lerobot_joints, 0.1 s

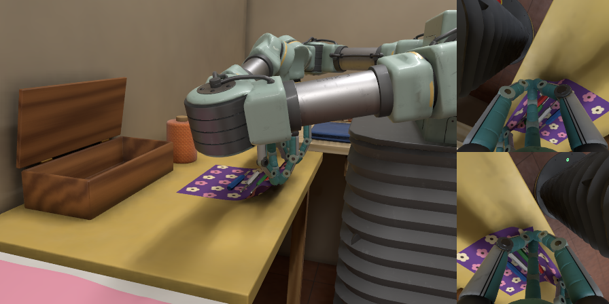R joints 88 33 -87 126 -121 112 117, 357 -112 56, -12 0 -99, -48 88 6, 0, tips 0 -6 148, 6 3 149, -9 6 148. L joints 76 22 -74 121 -138 133 108, 358 56 55, -12 0 -99, 52 85 -6, 0, tips 0 8 148, 4 -3 148, -7 -5 149. Torso joints 270. Base. Camera 193 874 316, 31 -92 -25, -95 -32 3
{"right_j1.pos": 87.6, "right_j2.pos": 33.2, "right_j3.pos": -87.4, "right_j4.pos": 125.6, "right_j5.pos": -120.9, "right_j6.pos": 112.0, "right_j7.pos": 117.3, "right_grip.pos": 0, "right_thumb_x.pos": 0.0, "right_thumb_y.pos": -6.2, "right_thumb_z.pos": 147.9, "right_index_x.pos": 5.8, "right_index_y.pos": 2.9, "right_index_z.pos": 148.9, "right_middle_x.pos": -8.8, "right_middle_y.pos": 5.8, "right_middle_z.pos": 148.1, "left_j1.pos": 75.9, "left_j2.pos": 21.7, "left_j3.pos": -73.6, "left_j4.pos": 120.8, "left_j5.pos": -138.0, "left_j6.pos": 133.3, "left_j7.pos": 107.7, "left_grip.pos": 0, "left_thumb_x.pos": 0.0, "left_thumb_y.pos": 8.2, "left_thumb_z.pos": 147.8, "left_index_x.pos": 4.0, "left_index_y.pos": -2.6, "left_index_z.pos": 147.9, "left_middle_x.pos": -7.3, "left_middle_y.pos": -5.3, "left_middle_z.pos": 148.6, "t1.pos": 269.5, "forward.pos": 0.0, "left.pos": 0.0, "turn_left.pos": 0.0}

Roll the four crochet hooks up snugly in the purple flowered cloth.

{"right_j1.pos": 91.7, "right_j2.pos": 32.7, "right_j3.pos": -87.4, "right_j4.pos": 121.5, "right_j5.pos": -121.0, "right_j6.pos": 112.8, "right_j7.pos": 113.2, "right_grip.pos": 0, "right_thumb_x.pos": 0.0, "right_thumb_y.pos": 1.9, "right_thumb_z.pos": 143.7, "right_index_x.pos": -5.2, "right_index_y.pos": -3.3, "right_index_z.pos": 141.9, "right_middle_x.pos": 1.3, "right_middle_y.pos": -0.3, "right_middle_z.pos": 142.7, "left_j1.pos": 80.5, "left_j2.pos": 21.8, "left_j3.pos": -73.8, "left_j4.pos": 116.8, "left_j5.pos": -137.9, "left_j6.pos": 132.8, "left_j7.pos": 104.2, "left_grip.pos": 0, "left_thumb_x.pos": 0.0, "left_thumb_y.pos": -1.0, "left_thumb_z.pos": 143.2, "left_index_x.pos": -6.3, "left_index_y.pos": 3.5, "left_index_z.pos": 141.3, "left_middle_x.pos": 3.0, "left_middle_y.pos": 1.8, "left_middle_z.pos": 142.3, "t1.pos": 269.5, "forward.pos": 0.1, "left.pos": 0.1, "turn_left.pos": 0.0}
